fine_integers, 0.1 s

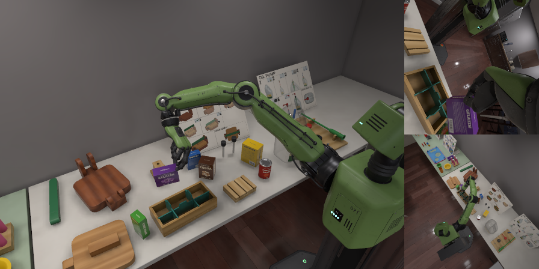R 493 -435 1005, 42 16 -89, -43 90 -5, 6, tips 23 39 122, 22 51 122, -1 69 128, -10 43 56. Base. Camera 710 271 1668, -34 -73 -59, -90 44 -3
49295,-43490,100519,-6106,26040,785,563,2320,3898,12197,2158,5070,12237,-59,6852,12841,-1010,4321,5606,0,0,0

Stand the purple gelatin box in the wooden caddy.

49209,-43551,98549,-6101,26023,728,0,1996,6583,10834,2015,4095,11760,476,4274,11540,-1008,4329,5608,-15,0,-4
